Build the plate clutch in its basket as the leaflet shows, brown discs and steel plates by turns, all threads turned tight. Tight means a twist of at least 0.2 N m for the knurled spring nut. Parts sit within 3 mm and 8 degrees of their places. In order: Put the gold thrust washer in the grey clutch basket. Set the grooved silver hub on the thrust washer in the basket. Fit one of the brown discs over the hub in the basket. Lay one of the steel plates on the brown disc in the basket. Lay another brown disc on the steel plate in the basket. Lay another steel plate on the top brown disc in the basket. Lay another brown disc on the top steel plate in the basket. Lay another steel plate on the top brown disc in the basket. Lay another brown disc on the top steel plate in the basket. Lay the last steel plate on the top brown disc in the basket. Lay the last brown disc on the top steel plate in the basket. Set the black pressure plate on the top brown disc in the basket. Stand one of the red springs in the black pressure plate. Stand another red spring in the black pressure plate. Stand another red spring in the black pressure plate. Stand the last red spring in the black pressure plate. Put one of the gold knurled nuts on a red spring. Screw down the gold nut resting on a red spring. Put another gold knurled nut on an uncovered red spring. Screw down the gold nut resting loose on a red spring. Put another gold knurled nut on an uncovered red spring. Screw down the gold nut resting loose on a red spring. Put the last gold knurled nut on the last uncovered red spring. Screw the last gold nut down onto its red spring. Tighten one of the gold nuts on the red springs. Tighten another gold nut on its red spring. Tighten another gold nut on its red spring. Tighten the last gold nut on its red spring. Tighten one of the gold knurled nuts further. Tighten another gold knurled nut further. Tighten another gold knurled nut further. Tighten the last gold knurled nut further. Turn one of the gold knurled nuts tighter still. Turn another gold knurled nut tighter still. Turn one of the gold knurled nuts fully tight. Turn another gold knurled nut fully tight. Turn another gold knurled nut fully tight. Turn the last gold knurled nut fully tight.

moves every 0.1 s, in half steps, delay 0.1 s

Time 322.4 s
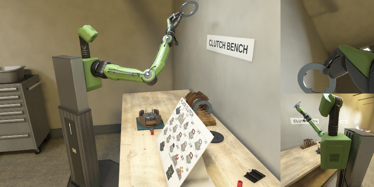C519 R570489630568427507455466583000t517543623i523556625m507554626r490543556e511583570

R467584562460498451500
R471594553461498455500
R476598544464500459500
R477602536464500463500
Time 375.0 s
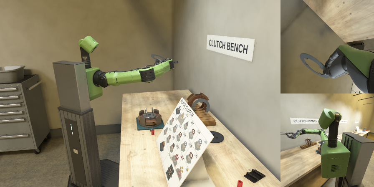C519 R532575677469454583473588539000t520541625i520554625m507550623r490544556e508575568

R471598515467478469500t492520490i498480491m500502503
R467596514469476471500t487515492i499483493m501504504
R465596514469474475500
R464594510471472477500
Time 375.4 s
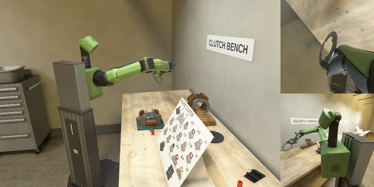C519 R525597680449483584489599513000t536556617i523550623m505540618r490544556e509562578

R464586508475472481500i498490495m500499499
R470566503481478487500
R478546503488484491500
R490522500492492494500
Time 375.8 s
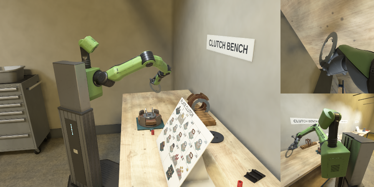C519 R518616681433505574502600495000t536556617i523550623m505541618r490544556e510555592

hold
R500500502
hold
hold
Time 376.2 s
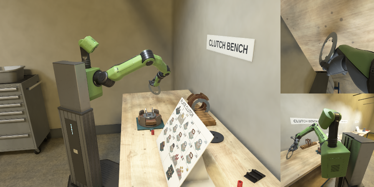C519 R516620681431509571504600491000t536556617i523550623m505540618r490544556e510554595

R500498500
hold
R500500502500502498500
R500504508498504498500
R501508512498508496500
R501512518498512496500
R501514520496516494500
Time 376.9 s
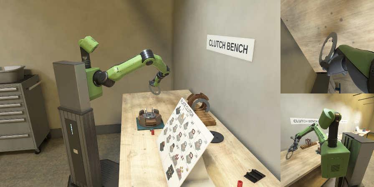C519 R516621683433511573505599490000t536556617i523550623m505540618r490544556e509554596

R503514522496518494500
R503514524496518492500
R503514522496518492500
R503514522496518494500
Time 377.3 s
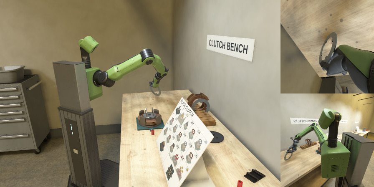C519 R517624687443515581508599487000t536556617i523550623m505540618r490544556e509553597

R503514520496518494500
R503514518498518494500
R505512518498520494500
R505514516498518492500
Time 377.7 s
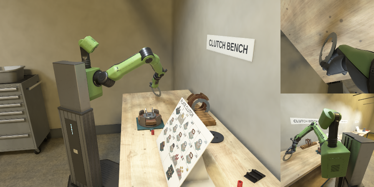C519 R519627691454520587510598483000t536556617i523550623m505540618r490544556e508551600

R503520514498516492500
R498524506502512494500
R496522496510506494500
R494516490514500493500
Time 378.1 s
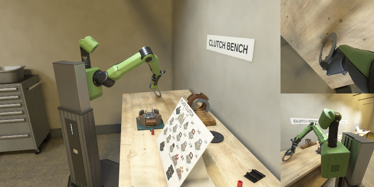C519 R519631694466522591512597481000t536556617i523550623m505540618r490544556e508550602

R491510488516496493500
R490508490516496493500
R490510492516498491500
R488510493516498491500
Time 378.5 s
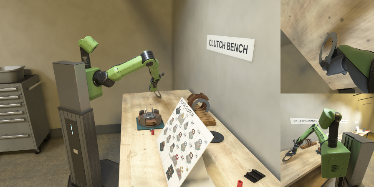C519 R518633692466514593517598492000t536556617i523549623m505540618r490544556e511557594

R486510493514500489500
R484510495513500487500
R484512495511502485500
R484512495509502486500
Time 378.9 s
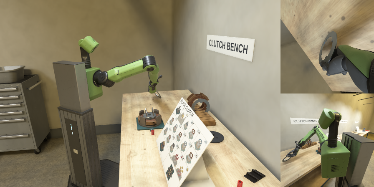C519 R515635690466507594525597502000t536556617i523549623m505540618r490544556e512564587

R484512493509500486500
R486512491509496486500
R488514491507496486500
R488514491505496486500
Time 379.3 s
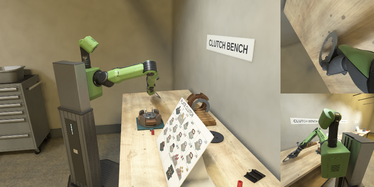C519 R512638689467504594535593508000t536556617i523549623m505540618r490544556e513571582

R488514491505494484500
R488514491507494484500
R490514490507494486500
R492514490505494486500
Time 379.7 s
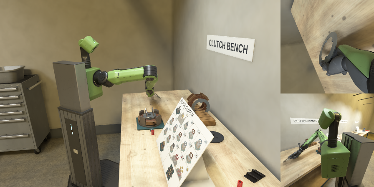C519 R509641686464504593545588514000t536556617i523549623m505540618r490544556e513578577

R494514490505494486500
R494514490505494486500
R494514490503494486500
R494512492503496488500
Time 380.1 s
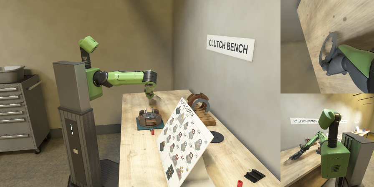C519 R508644684460504592553583520000t536556617i523549623m505540618r490544556e512586573

R496510494504496490500
R496506496
R498502498
R498500500500500498500
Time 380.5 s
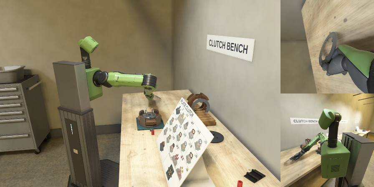C519 R507646683458505590558578523000t536556617i523549623m505540618r490544556e511590570

hold
hold
R498502498
R496506496
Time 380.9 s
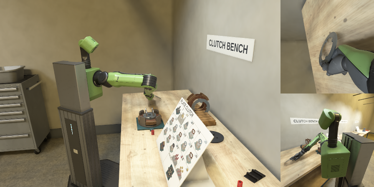C519 R507647683458505590558578523000t536556617i523549623m505540618r490544556e511590570

R496508494498500500500
R496508496t486513494m500501501
R498506498t485506498i499496499m500505503r500499502
Rt481490504i500505501m502514505r500499505
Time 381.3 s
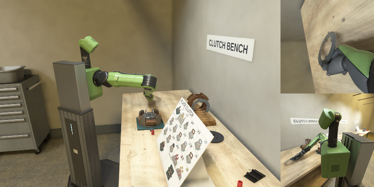C519 R506648682458506590558578523000t536556617i523549623m505540618r490544556e510591569

Rt480478507i501511502m501519506r500497507
Rt479476506i502512502m501515504r500499506
Rt488483503i502509502r500499505
Rt496494501i501505501r500499504
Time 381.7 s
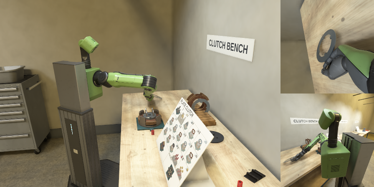C519 R506648682458506590558578522007t518537624i523559625m507559625r490541562e510592569

Rt499500500i500501500
Rt500502500i500499500
R498500500502496502500
R496500498502492502500
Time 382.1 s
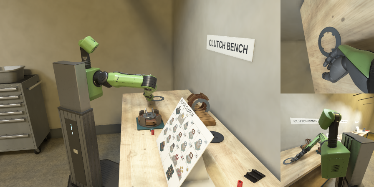C519 R506648682458506590558578522015t515532624i524563625m507561625r490540566e510591569

R494500498502490502500
R494500496502490502500
R496500496502490502500
R496500496502490502500
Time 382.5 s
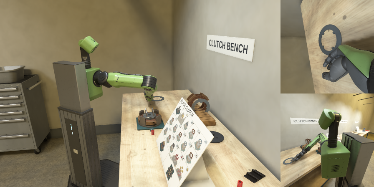C519 R505648681452503588555579527014t515532624i524562626m507561625r490540566e510592569

R496500496504490502500
R496500496504490502500
R496500496504490502500
R496500496502490502500
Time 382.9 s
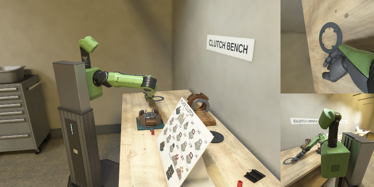C519 R504648680446501584552579533014t515532624i524562626m507561625r490540566e510592568

R496498494502490502500
R494498494504490502500
R496498492504490502500
R496498492504490502500
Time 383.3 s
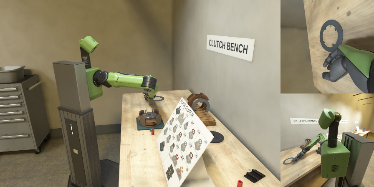C519 R502648679440498580548579539014t515532624i524562626m507561625r490540566e510593568

R496496492502490502500
R496496492502488500500
R496494492502486500500
R496492492502484500500
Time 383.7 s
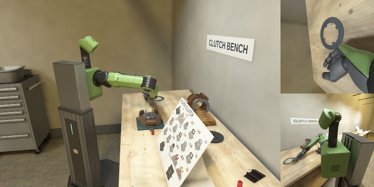C519 R502647677434496575544578544014t515532624i524562626m507561625r490540566e510593568

R496490492500484500500
R496488490500482500500
R495488488500482502500
R495488488500484502500
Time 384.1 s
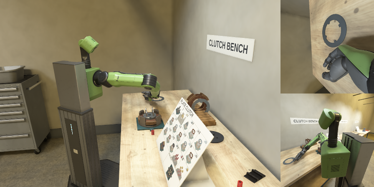C519 R500645675425495566539578549014t515532624i524562626m507561625r490540566e511589571

R498488490500486500500
R498490490502486500500
R498494494
hold
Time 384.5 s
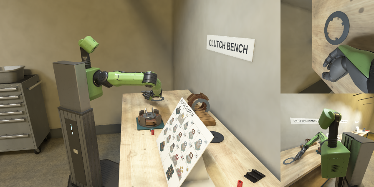C519 R499643672419494558533578553014t515532624i524562626m507561625r490540566e512586573

hold
R500496500
R500490500e500490502
R500478500e500478502
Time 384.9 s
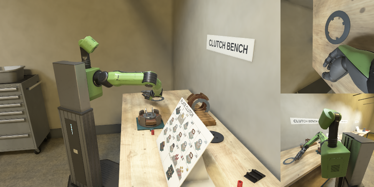C519 R499642672418494557532578554014t515532624i524562626m507561625r490540566e512586573

R498468500e500466502
R498458500e500458502
R498448500e500452502
R500442498e500450502
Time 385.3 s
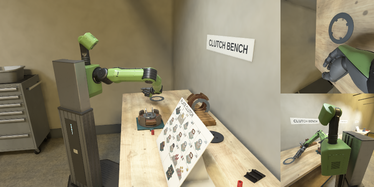C519 R499635672418494557532578554014t515532624i524562626m507561625r490540566e512580573

R500446498e500450502
R500450498e500452502
R498452498e500454502
R498450498e500452502
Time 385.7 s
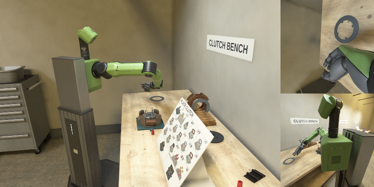C519 R500624672418494556531578555014t515532624i524562626m507561625r490540566e512569573

R498450496e500452500
R498452496e500454500
R498452498e500452500
R498452498e500452502
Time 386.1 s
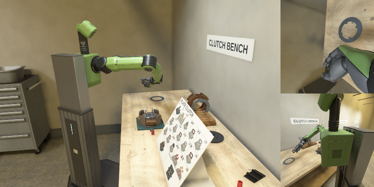C519 R499614672417493556531578555014t515532624i524562626m507561625r490540566e512559573

R500450498e500452502
R500452496e500454502
R498452498e500452502
R498452498e500454500
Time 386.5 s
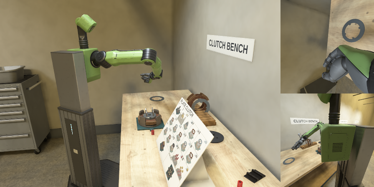C519 R499604672417493556531578555014t515532624i524562626m507561625r490540566e512549573

R498452498e500452502
R500456498e500454500
R500466498e500458500
R498478498e500472500
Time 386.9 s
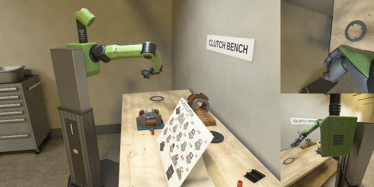C519 R499594672418494557532578554014t515532624i524562626m507561625r490540566e512540573

R498490498
R500496500
hold
hold
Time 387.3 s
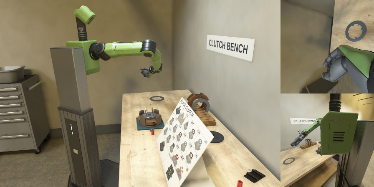C519 R499593672418494557532578554014t515532624i524562626m507561625r490540566e512536572

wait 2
Rt500497501i500504501m499498499
Rt499485503i498517503m499488489
Rt500470501i497531501m499482471
Rt500463498i494535497m500486461
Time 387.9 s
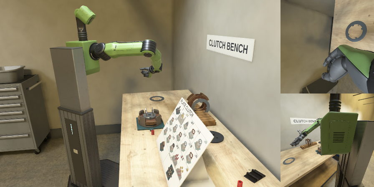C519 R499593672418494557532578554020t514527626i524568627m506557622r490540566e512536573

Rt501471496i495526496m501496465
Ri495513497
Rm500500492
Rm500500497
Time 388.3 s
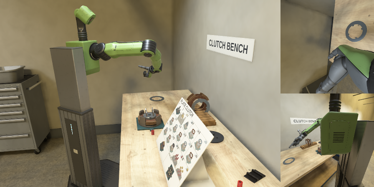C519 R499592672418494557532578554069t515490624i517605624m506544577r490540566e512536573

Rt500505501i499498500
R504502504496500494500t500515501i499491501
R512504507493498486500t500515499i499488501
R521506511491498478500t500512495i500492500
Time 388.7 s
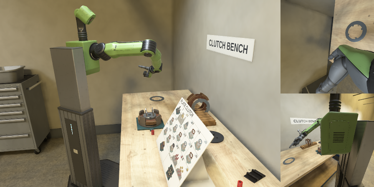C519 R500593672418495557533578554061t515495624i515598626m506544574r490540566e512535573

R525508515489496472500t500510489i500496498
R529510519485496469500t501511485i500494490
R531512521484496467500t501510487i500490484
R531512521484496467500i501490484
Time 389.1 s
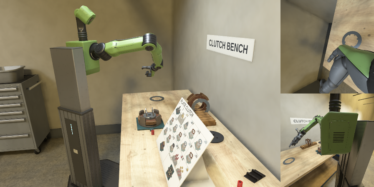C519 R505595675417515554545575548038t516513614i515587624m506544574r490540566e514526581

R531512523484496467500t500504498i501491491
R533514523484496467500t500505499i500500503r500500499
R533514525484496467500t500501500i500501502
R535516524484494467500t500503499i501494496m500500499
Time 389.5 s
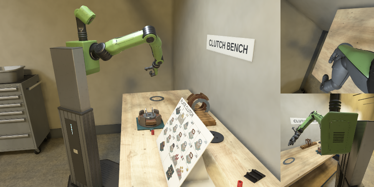C519 R512599679422540548561567542025t517520607i516576610m506544574r490540566e514515593

R537518526484494467500t501508498i503485492m500500497r500500498
R541522528484496467500t501515496i503482491m500500497r500500497
R545524530484496467500t500497501i499504502m500500501r500500501
R549524532486496467500i498510504
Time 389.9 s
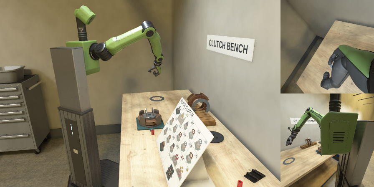C519 R520604684433563539574555538010t517529604i518563604m506544572r490540564e512508609

R549526532487496469500
R541522528489496474500
R531518523493498482500
R519510513496500490500
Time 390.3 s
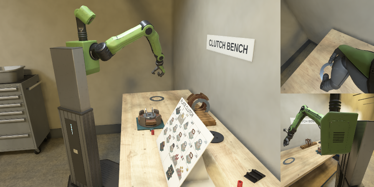C519 R530609690447579530583542536022t517521606i517573608m506544574r490540566e510507624

hold
R500500500500500498500
hold
hold
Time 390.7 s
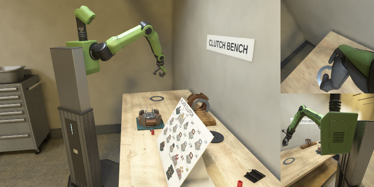C519 R533611691450582529585539536023t517521606i516573608m506544574r490540566e509507628

hold
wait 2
R502500498
hold
R502500500
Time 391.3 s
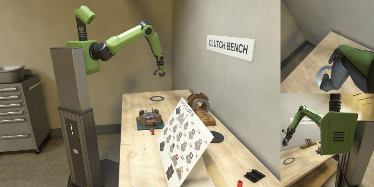C519 R533611691450582529585539536023t517521606i517573608m506544574r490540566e509507627

hold
hold
B500500498
B500500492
B500500481
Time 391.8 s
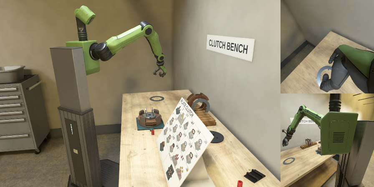C519 R533611691450582529585539536023t517521606i516573608m506544574r490540566e509508627

B500500469
B500500458
R502498496 B500500448
B500500439
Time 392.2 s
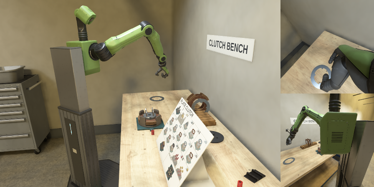C519 R539611680453582533588539529023t517521606i516573608m506544574r490540566e510508618

B500500432
R500500498 B500500426
B500500421
B500500419
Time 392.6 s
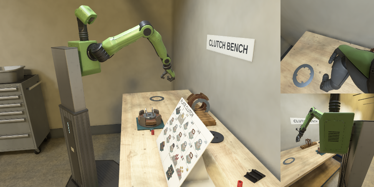C519 R549611649460582541591539512023t517521606i516573608m506544574r490540566e508508594

B500500418
B500500419
B500500421
B500500425
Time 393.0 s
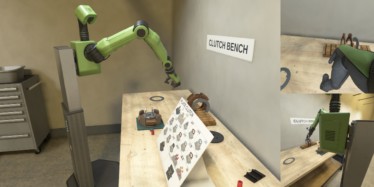C519 R552611610471582549592539490023t517521606i516573608m506544574r490540566e500508567

B500500430
B500500438
B500500447
R500500503 B500500457
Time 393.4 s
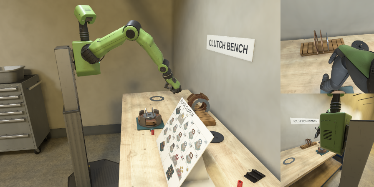C519 R548611577482582554588539471023t517521606i516573608m506544574r490540566e487508545

B500500467
B500500478
R500500503 B500500489
R500498506 B494500497
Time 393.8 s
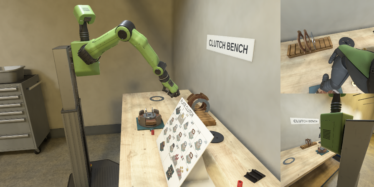C519 R543611561487582556584539463023t517521606i516573608m506544574r490540566e480508535

B482500501
B467500501
B454500501
B444500500
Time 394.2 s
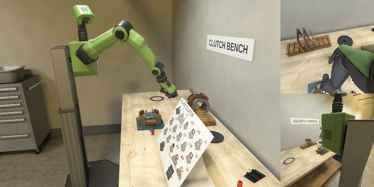C519 R537612560487582556584539462023t517521606i516573608m506544574r490540566e473507534

B439500500
B438500500
B442500500
B450500500
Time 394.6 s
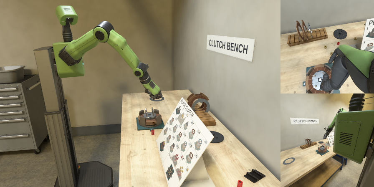C519 R512611555488582556584539462023t517521606i516573608m506544574r490540566e449507530

R503502500 B461500500
B475500500
B489500501
B498500507
